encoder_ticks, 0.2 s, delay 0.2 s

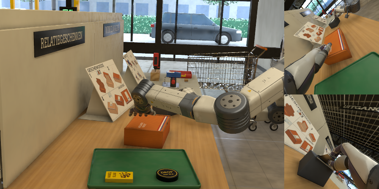R joints 1 17 -8 93 -85 -46 89, 599 -408 95, 66 -60 -45, 42 -20 88, 0, tips 15 44 123, 23 55 125, 6 55 124, -10 43 56, -22 42 51. L joints 51 38 -49 73 93 -65 -54, 625 178 96, 5 -13 -99, -32 94 -14, 29, tips 55 -104 74, 27 -143 97, 4 -153 102, -18 -145 97, -39 -121 88. Torso joints 746. Base. Camera 281 1493 538, 26 -94 -22, -96 -27 3
2064,2240,1962,3107,1086,1525,3066,0,15,44,123,23,55,125,6,55,124,-10,43,56,-22,42,51,2633,2476,1488,2883,3102,1314,1431,29,55,-104,74,27,-143,97,4,-153,102,-18,-145,97,-39,-121,88,746,0,0,2048

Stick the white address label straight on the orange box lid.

2050,2231,1990,3234,1192,1530,2903,0,16,50,120,23,52,123,6,51,122,-11,43,55,-21,41,51,2633,2476,1488,2883,3103,1314,1431,28,55,-105,74,27,-143,97,4,-153,102,-18,-145,97,-40,-123,85,746,0,0,2048
